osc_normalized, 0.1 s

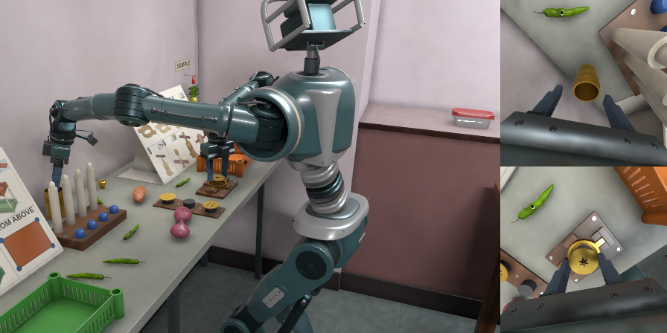R 348 -30 51, 0 0 -100, -32 -95 0, 51. L 641 377 111, 16 18 -97, -76 65 -1, 76. Base. Camera -433 1170 642, 45 -82 -36, -87 -49 3

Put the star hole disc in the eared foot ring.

[0.005, -0.005, -0.026, 0.000, 0.000, 0.028, 0.26, -0.001, 0.009, -0.038, 0.000, 0.000, 0.000, -0.38, 0.000, 0.000, 0.000]
